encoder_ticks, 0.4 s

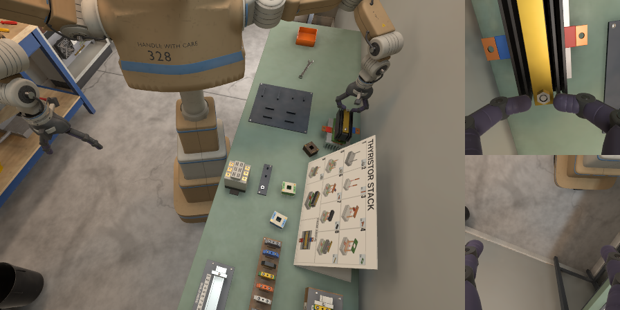R joints -31 140 24 126 -50 22 69, 314 -352 290, 0 0 -100, 0 100 0, 126, tips 0 -74 146, 0 74 147. L joints 74 104 -102 90 -63 4 139, 137 649 127, 0 0 -100, -47 -89 0, 21, tips 0 19 130, 0 -19 130. Torso joints 668. Base. Camera 773 87 918, -51 6 -86, 12 99 -1
1690,3641,2316,3484,1480,2297,2830,126,0,-74,146,0,74,147,2884,3236,893,3078,1337,2091,3628,21,0,19,130,0,-19,130,668,0,0,2048

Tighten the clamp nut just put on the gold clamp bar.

1690,3641,2316,3484,1480,2297,2830,126,0,-74,146,0,74,147,2883,3235,892,3075,1339,2092,3625,7,0,11,130,0,-11,131,668,0,0,2048
